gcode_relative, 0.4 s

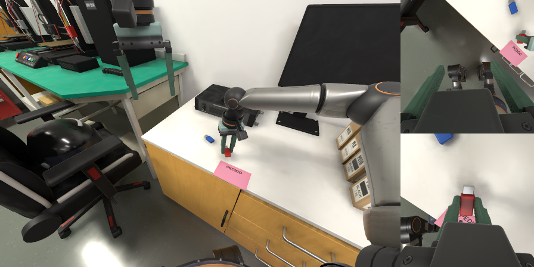R 464 -220 44, 1 -2 -100, -14 -99 2, 23. L 474 10 313, 0 0 -100, 0 -100 0, 80. Camera 122 -21 468, 73 -18 -66, -25 -97 0

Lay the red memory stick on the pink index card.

T1 G91 G1 X-66.2 Y1.5 Z-5.7 A-0.1 B0.5 C23.2 S0.0
